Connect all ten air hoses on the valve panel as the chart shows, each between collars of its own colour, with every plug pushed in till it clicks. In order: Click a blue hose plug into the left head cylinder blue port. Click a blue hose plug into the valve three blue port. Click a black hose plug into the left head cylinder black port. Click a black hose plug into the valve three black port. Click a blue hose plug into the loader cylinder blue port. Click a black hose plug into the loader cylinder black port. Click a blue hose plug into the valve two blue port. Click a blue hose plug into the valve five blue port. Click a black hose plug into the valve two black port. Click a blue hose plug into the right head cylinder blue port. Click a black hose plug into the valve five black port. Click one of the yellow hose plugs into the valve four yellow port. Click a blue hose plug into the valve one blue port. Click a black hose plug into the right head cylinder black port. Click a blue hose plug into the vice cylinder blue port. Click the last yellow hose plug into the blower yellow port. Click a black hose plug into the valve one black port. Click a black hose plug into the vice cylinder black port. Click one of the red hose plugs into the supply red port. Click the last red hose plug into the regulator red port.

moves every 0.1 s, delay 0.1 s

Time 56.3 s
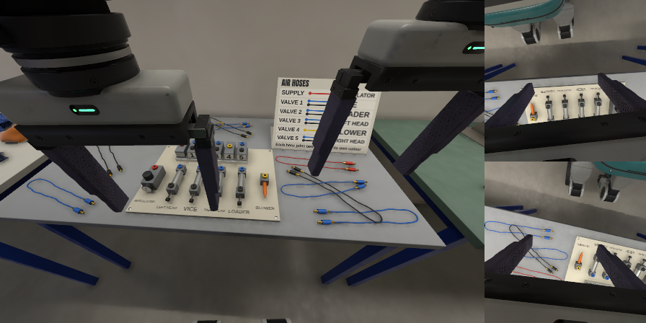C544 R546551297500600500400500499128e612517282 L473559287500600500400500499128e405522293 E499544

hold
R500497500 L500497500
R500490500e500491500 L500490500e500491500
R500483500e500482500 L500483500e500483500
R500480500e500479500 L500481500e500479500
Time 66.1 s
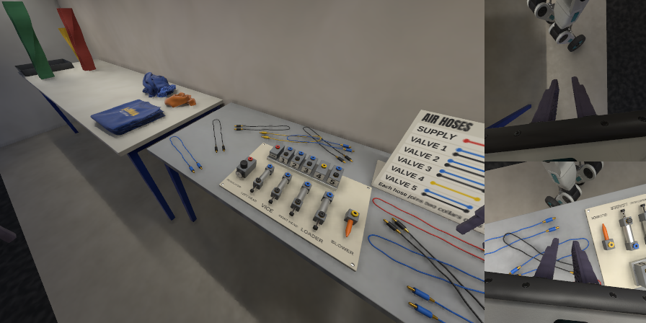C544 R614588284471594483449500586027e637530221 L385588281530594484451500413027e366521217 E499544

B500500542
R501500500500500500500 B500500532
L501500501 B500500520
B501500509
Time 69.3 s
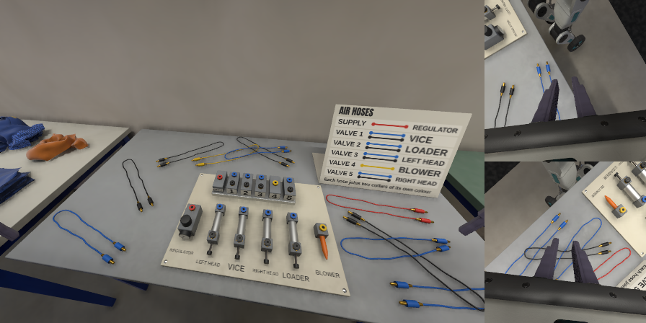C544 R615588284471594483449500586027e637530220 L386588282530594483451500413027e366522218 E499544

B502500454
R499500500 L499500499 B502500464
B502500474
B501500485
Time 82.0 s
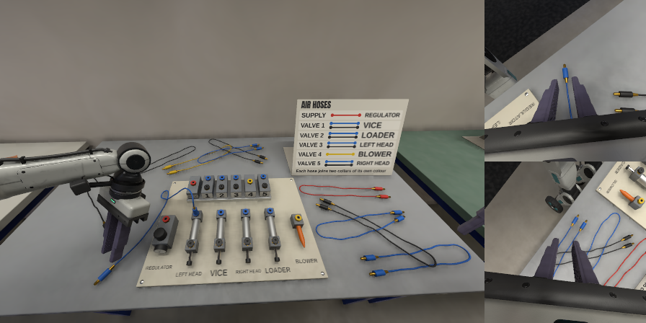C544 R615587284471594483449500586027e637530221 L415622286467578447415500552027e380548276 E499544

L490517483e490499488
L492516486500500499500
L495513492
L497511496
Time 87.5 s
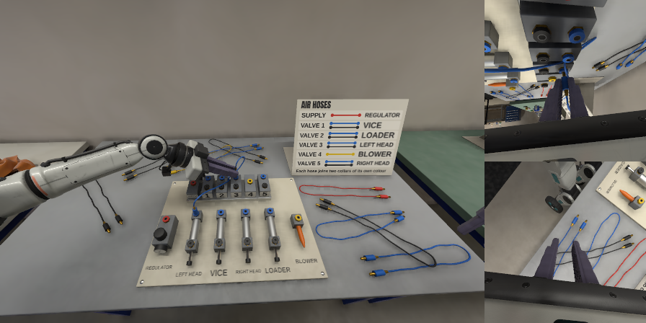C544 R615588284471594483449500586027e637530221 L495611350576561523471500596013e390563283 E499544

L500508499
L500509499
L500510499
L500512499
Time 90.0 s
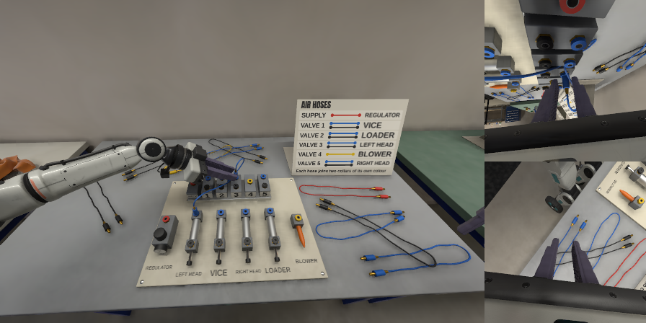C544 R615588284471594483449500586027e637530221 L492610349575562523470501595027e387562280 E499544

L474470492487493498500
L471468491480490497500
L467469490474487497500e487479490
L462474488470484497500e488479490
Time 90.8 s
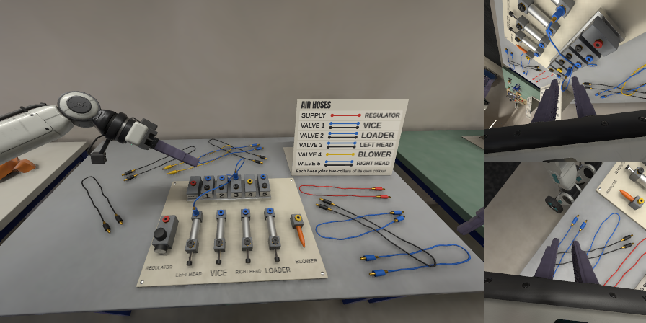C544 R615588284471594483449500586027e637530221 L460589339574567506440560554027e374548268 E499544

L450501484468482502500
L449506484468482503500
L449510484468481504500
L449513484469481506500e497494496
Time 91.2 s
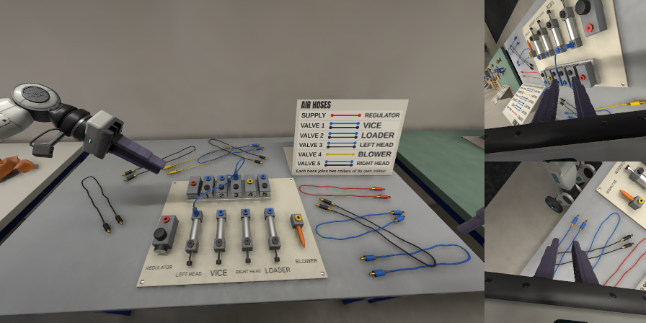C544 R615588284471594483449500586027e637530221 L438589332571570494430572502027e372547263 E499544

L451516485469481507500
L452518486470481508500
L454523485470481509500
L457527486470481510500
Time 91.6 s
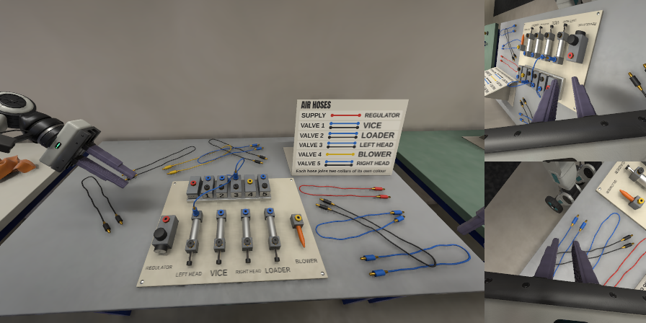C544 R615588284471594483449500586027e637530221 L416596325568571481431553451027e372546263 E499544

L461531488471481512500
L467534489473482512500
L475533491478485510500
L483530494483489509500
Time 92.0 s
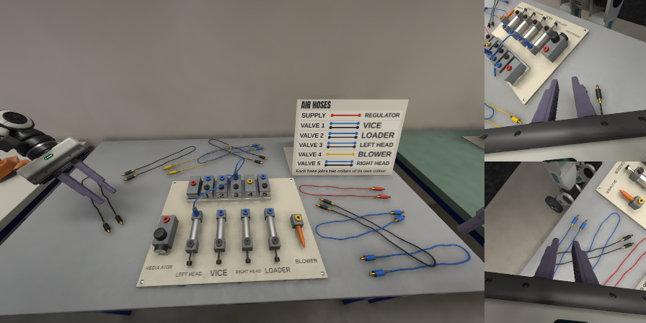C544 R615588284471594483449500586027e637530221 L400610320564571470445514418027e375550269 E499544

L491522497490493506500
L496513499495497503500
L498506500498499502500
L499502500
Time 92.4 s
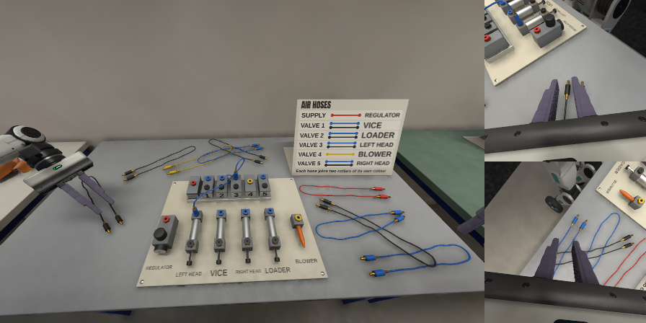C544 R615588284471594483449500586027e637530221 L397618319562571465452498412027e378553273 E499544

hold
hold
L502507500501500500504
L503515500501500499500e502503501
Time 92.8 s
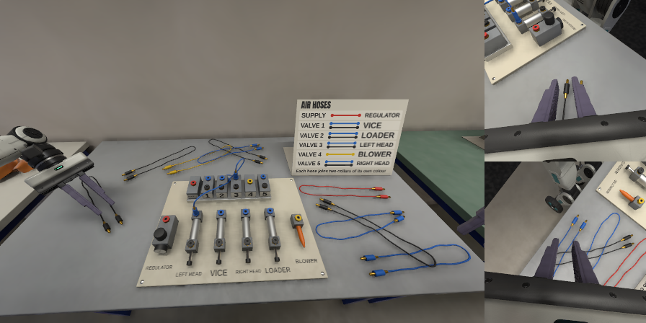C544 R615588284471594483449500586027e637530221 L396618319561571466453498412027e378553272 E499544

L504521500501500499500
L504524500501500499500
L504522499
L503516499
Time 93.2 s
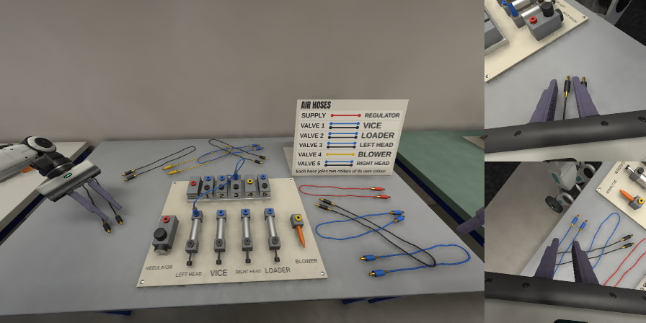C544 R615588284471594483449500586027e637530221 L398628318562571466452500412031e380557274 E499544

L502510499501500500500
L501507500
hold
L500502500
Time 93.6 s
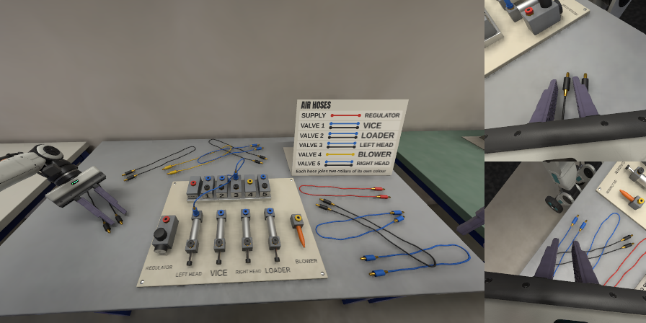C544 R615588284471594483449500586027e637530221 L399632318562571467452501412031e381559274 E499544

hold
L500502500500500500469
hold
hold
hold
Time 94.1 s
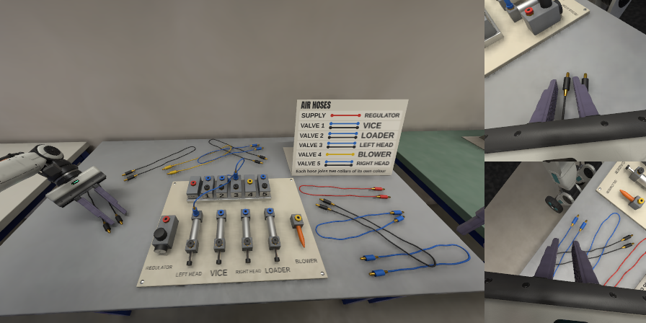C544 R615588284471594483449500586027e637530221 L399632318562571466452500412024e381559274 E499544

hold
hold
hold
hold
L501495501
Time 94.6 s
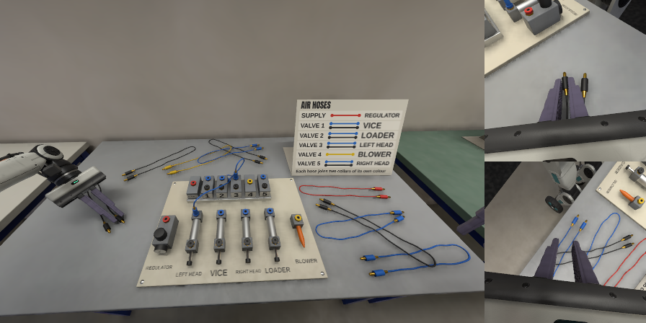C544 R615588284471594483449500586027e637530221 L399632318562571466452500412012e381559274 E499544

L501487501501500500500
L500474499504503498500
L502464498507507496500
L506456498513513494500
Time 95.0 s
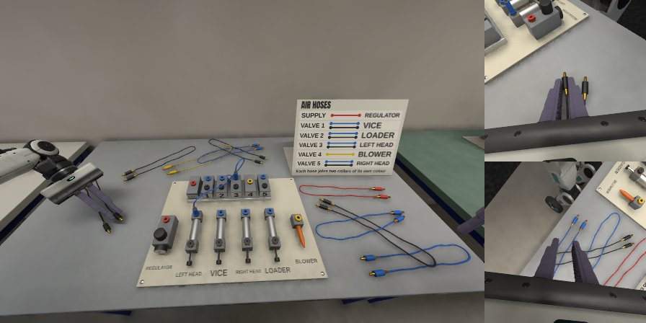C544 R615588284471594483449500586027e637530221 L399624318562571468449505414012e376554270 E499544

L510452496518519492500e486479482
L514451494522522490500e487480482
Re500501500 L518452494523524489500
L522456493524526489500
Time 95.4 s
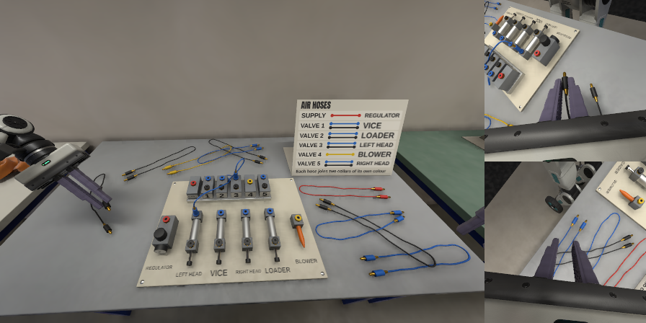C544 R615588284471594483449500586027e637531221 L404603316562573471430535438012e370546261 E499544

L526459491525526490500
L530464489525526490500
L533471488524526490500
L537478487524526490500e495495490
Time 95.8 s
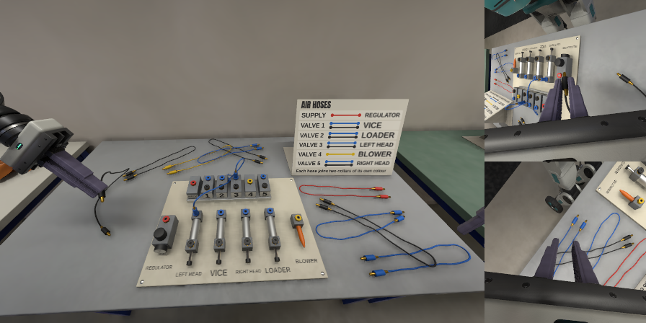C544 R615588284471594483449500586027e637530221 L419584311562575475422563496012e368543255 E499544

L540484486524526491500e497496491
L541492486524526492500e498499493
L542499486525526492500e498500496
L541506486525526492500
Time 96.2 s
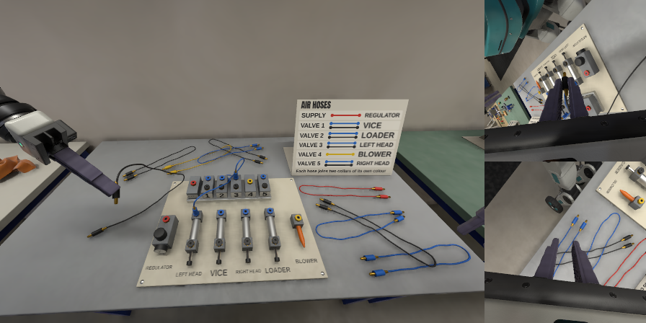C544 R615588284471594483449500586027e637530221 L437580305561576478440562551012e367542251 E499544

L540512487524527492500
L538519488524527492500
L536524488525526493500
L532529489525526494500
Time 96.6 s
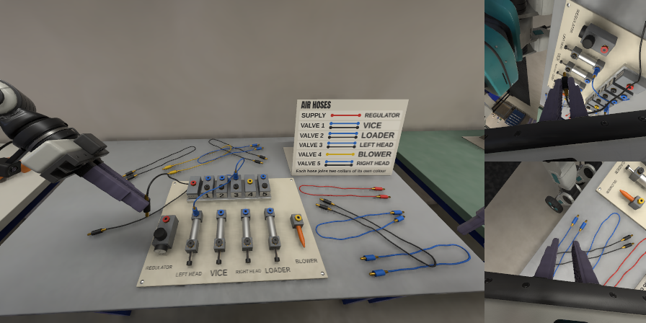C544 R615588284471594483449500586027e637530221 L452586299561577481471544585012e367545252 E499544

L527533491524527494500
L522536494522524495500
L516537495519520496500
L510535497514515497500
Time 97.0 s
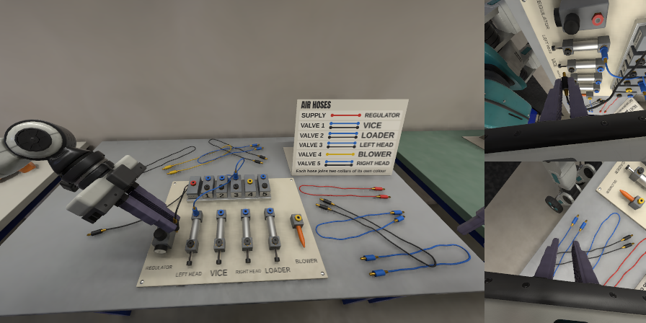C544 R615588284471594483449500586027e637530221 L464601296561578485510511599012e368550254 E499544

L505530499509509499500
L501522500
L500514500501501500500e500499501
Le500498501
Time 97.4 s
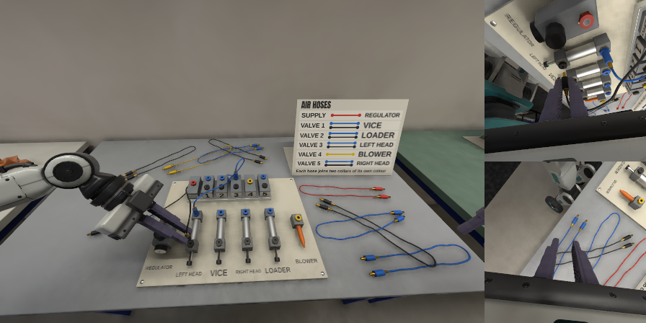C544 R615588284471594483449500586027e637530221 L466613295561578486523500597012e369552255 E499544

L499501500
hold
hold
hold
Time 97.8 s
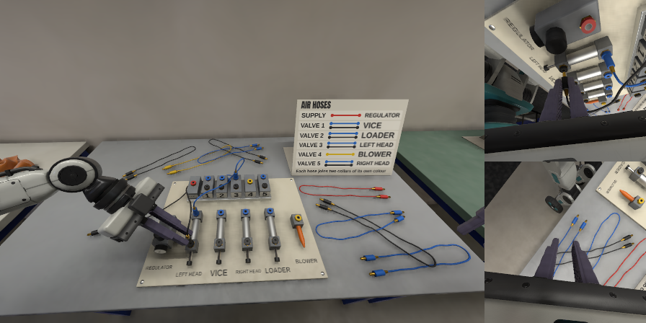C544 R615588284471594483449500586027e637530221 L466614295561578486523500597012e368552255 E499544

L500501500500499500500
L500503500
L500505500
L500505500
L500506500
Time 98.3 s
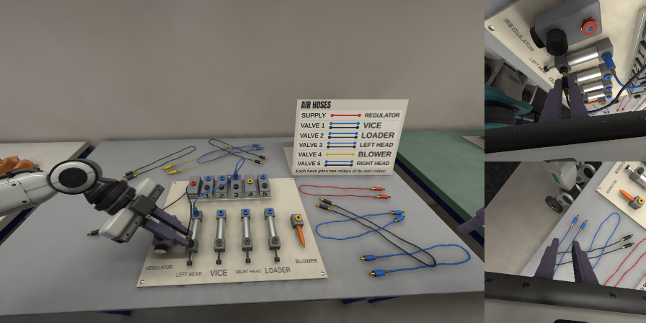C544 R615588284471594483449500586027e637530221 L466615295561578487522499598012e368553255 E499544

L500506500
L500506500
L500507500
L500508500
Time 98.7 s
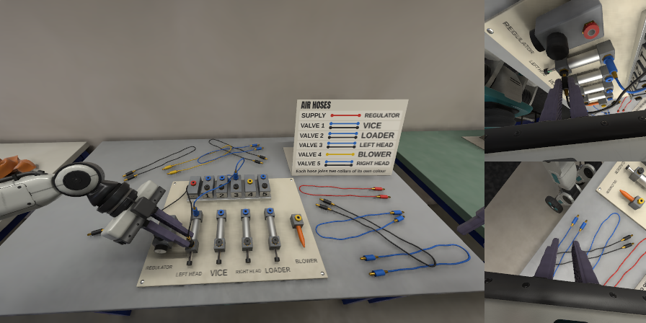C544 R615588284471594483449500586027e637530221 L466617295561578486522500598012e369553255 E499544

L499510501
L499511501
L500500501500500501500
hold
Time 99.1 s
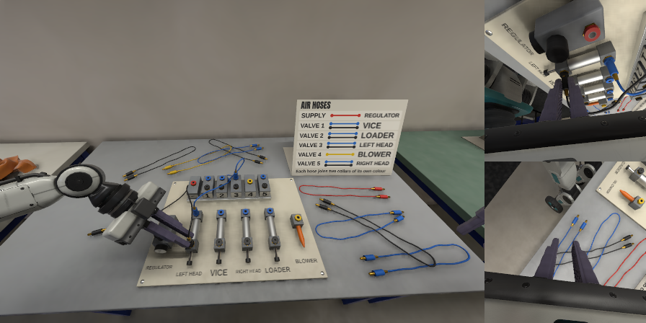C544 R615588284471594483449500586027e637530221 L465618295562577486522500597012e369554255 E499544

hold
L501499500
hold
hold
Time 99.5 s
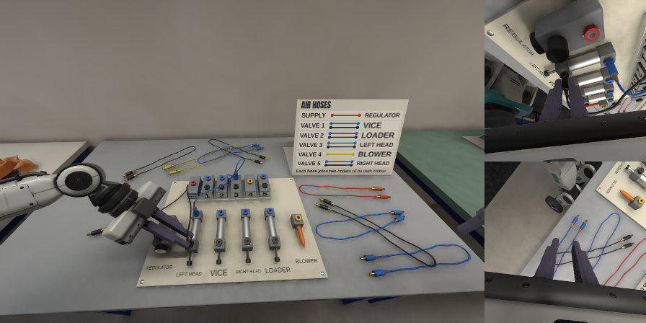C544 R615588284471594483449500586027e637530221 L465618295561578486522500598012e369554255 E499544

L501500500500500499500
L500501500499500496500
L499502501499500494500
L499504501499500496500
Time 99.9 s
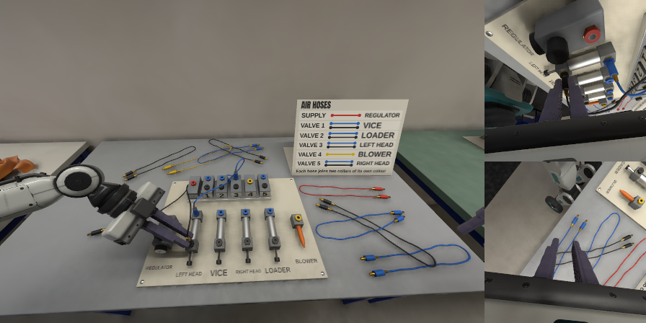C544 R615588284471594483449500586027e637530221 L465618295565574485523500597012e368554254 E499544

L500507500
L500509500
L499510500
L499511501
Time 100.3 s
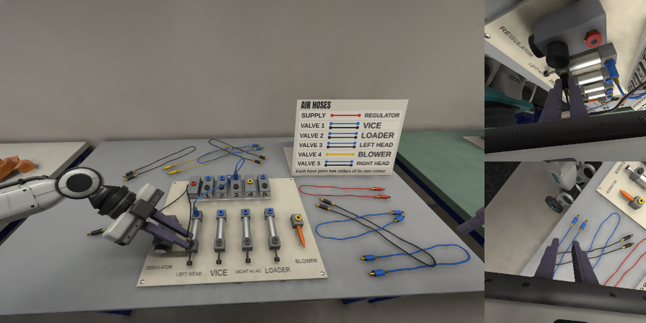C544 R615588284471594483449500586027e637530221 L465619295567573485523500597012e368555254 E499544

L499513500
L500500501500500501500
hold
L500500500
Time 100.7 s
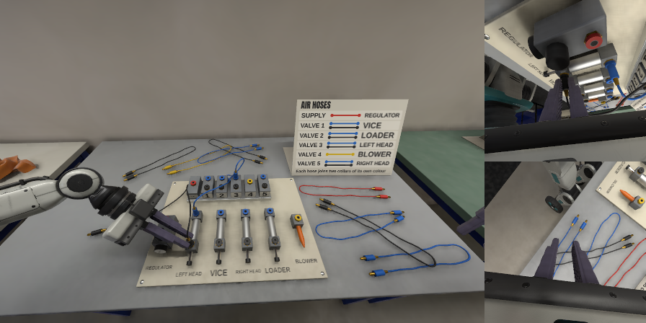C544 R615588284471594483449500586027e637530221 L465619295567573484523501597012e368555253 E499544

hold
hold
hold
L499500500501499501515
hold
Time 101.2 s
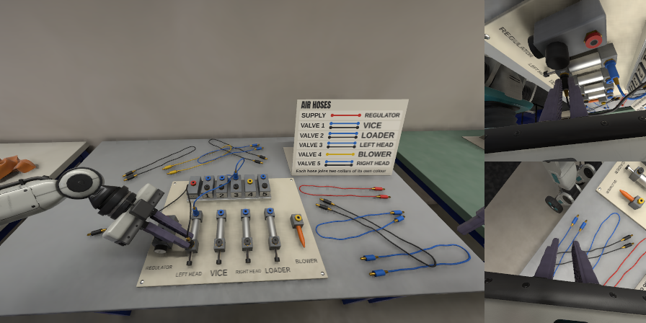C544 R615588284471594483449500586027e637530221 L465619295567573485523500597012e368555253 E499544

L499500501500500501500
hold
L500499500
L497496500
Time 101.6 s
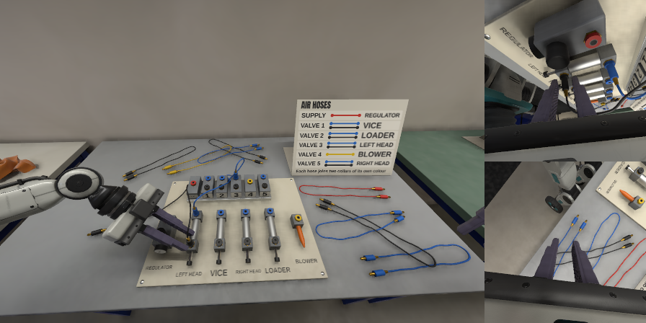C544 R615588284471594483449500586027e637530221 L465619295566574485522500598027e368555253 E499544

L493490501
L488483503499499500500
L484477504496497501500
L480474504491492502500
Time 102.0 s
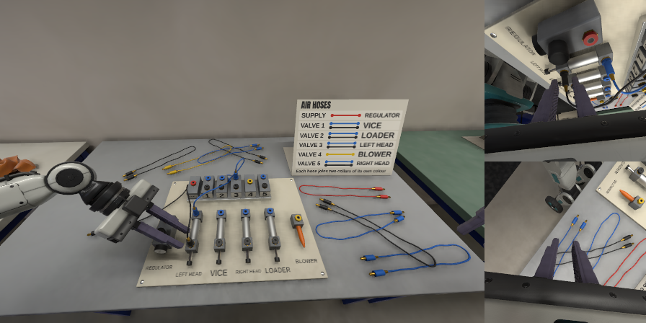C544 R615588284471594483449500586027e637530221 L461613296566574485521501598027e367552250 E499544

L479474504486487503500
L477478505481483505500
L475482506477479507500
L473486506475478507500
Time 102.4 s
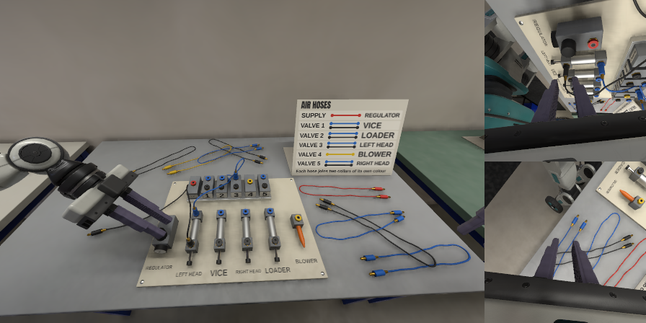C544 R615588284471594483449500586027e637530221 L451602298565574482497526597027e366548248 E499544

L470489506475477508500
L469492507475477508500
L468494508475477509500
L467497507475477510500
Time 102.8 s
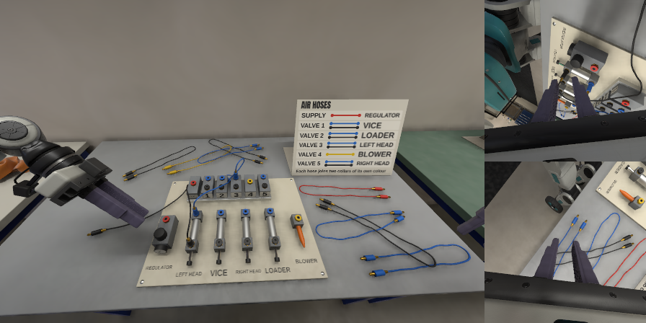C544 R615588284471594483449500586027e637530221 L435597302563574476457559568027e366547248 E499544

L467499507476477510500
L466501508476477510500e502497508
L466504508476477511500e502496508
L467506507477478512500
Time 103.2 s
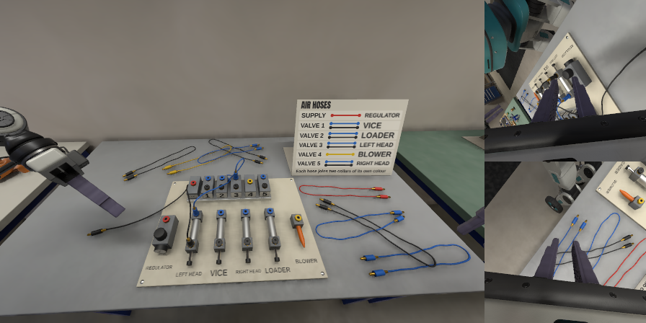C544 R615588284471594483449500586027e637530221 L420597305561573470430568522027e367546251 E499544

L467507507477478512500
L468509508477477512500
L469512507477477513500
L470515506477478514500
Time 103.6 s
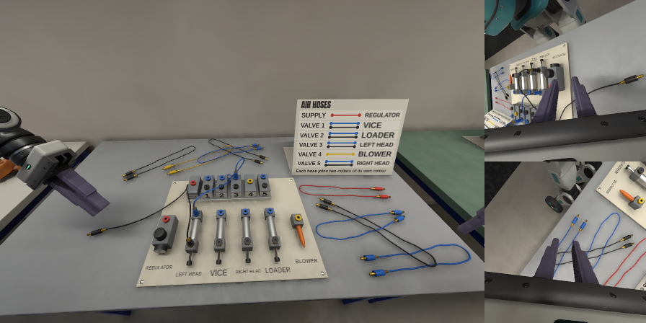C544 R615587284471594483449500586027e637530221 L407600308560573466420555478027e369547257 E499544

L472518506477478514500
L476521506478477514500
L479523505479478514500
L484523504482482513500
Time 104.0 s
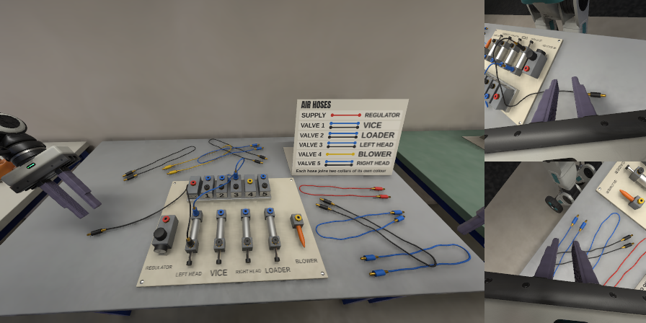C544 R615588284471594483449500586027e637530221 L395609311557572461427523436027e373549266 E499544

L489523503486486510500
L493518501491491506500
L497512500496496504500
L499506500
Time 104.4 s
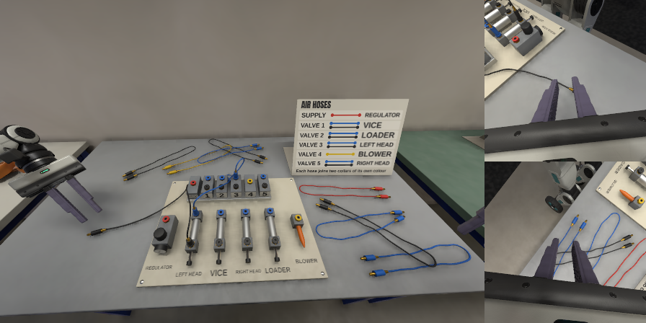C544 R615588284471594483449500586027e637530221 L391617311556571458439501421027e377553271 E499544

hold
hold
L500500501503504501500
L501500500506510502500
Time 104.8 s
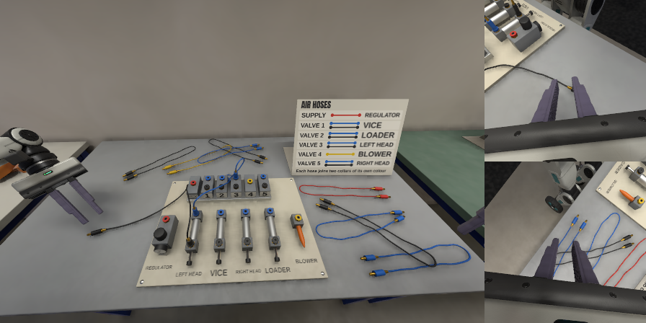C544 R615588284471594483449500586027e637530221 L391618312554573457438501422027e377552270 E499544

L503499499509518503500e496490496
L503500499512524504500
L504500499513530505500
L505499499512534506500
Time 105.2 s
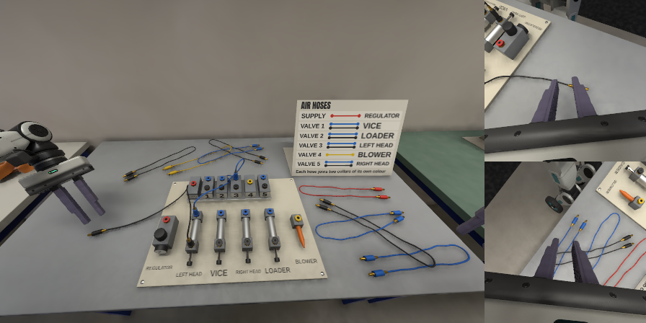C544 R615588284471594482449500586027e637530221 L392619311537581455417507444027e374549268 E499544

L505498500511535506500
L505499500508536505500
L505499499505536506500e502493504
L505499499503536507500e504494507
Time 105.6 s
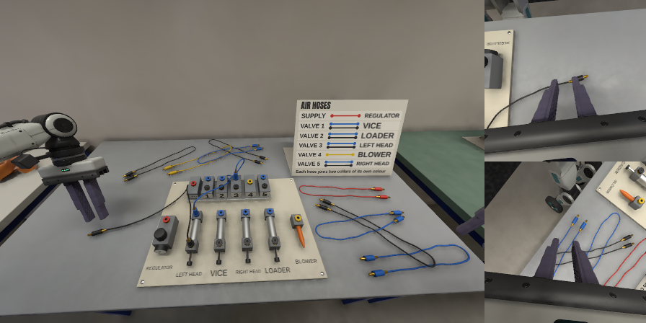C544 R615588284471594483449500586027e637531221 L394618311504590457400503497027e375546268 E499544

L505498500500537507500e507497511
L506499499497537507500e508497512
L506500499495536507500e510494515
Re500501501 L505499500493535508500e514485519
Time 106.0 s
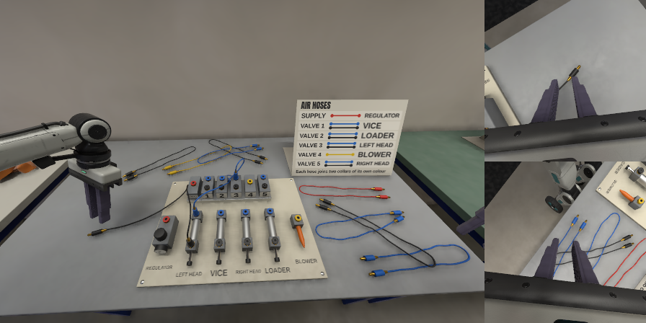C544 R615588284471594483449500586027e637530221 L397618311467587465419493558027e378544274 E499544

L505498500490534509500e520479524
Re500499500 L504499499489532510500e522483523
L503502500489527509500
L503504500491521508500
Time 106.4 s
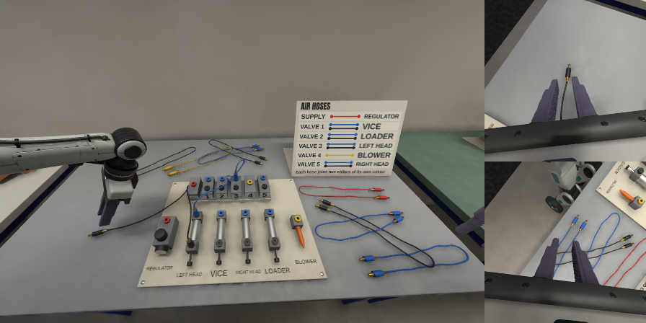C544 R615588284471594483449500586027e637530221 L399617311442577474453495588027e387537283 E499544

L502505500494514505500
L501506500496507502500
L500504500
L500502500500500500500
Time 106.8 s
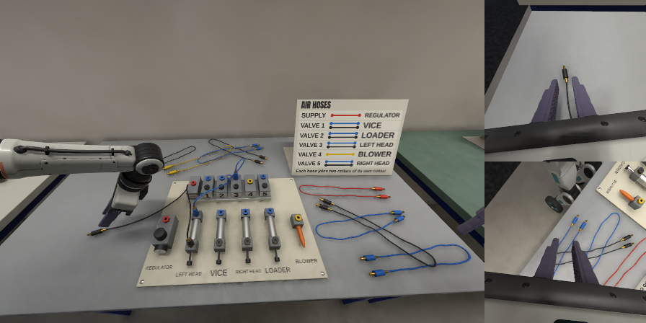C544 R615588284471594483449500586027e637530221 L399619311432571479471500596027e390539286 E499544

hold
hold
L496503498
L490508496500499500500
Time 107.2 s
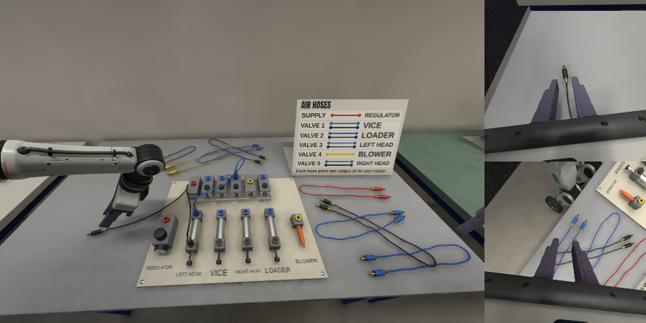C544 R615588284471594483449500586027e637530221 L398620310432571479470500595027e389539286 E499544

L483513494500497500500
L478515493500497500500
L479516493500498500500
L484515494500498500500
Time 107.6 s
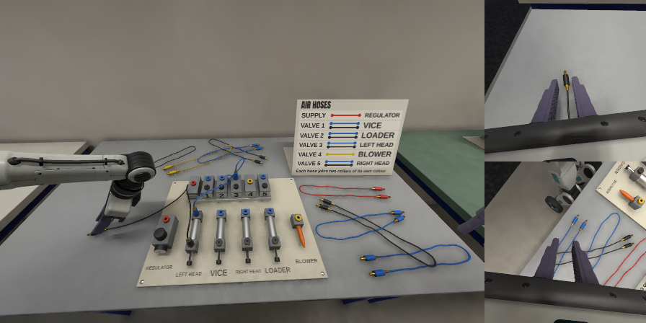C544 R615588284471594483449500586027e637530221 L390626308433571476467500594027e385542282 E499544

L491513497
L495511499
L498509499
L499506500
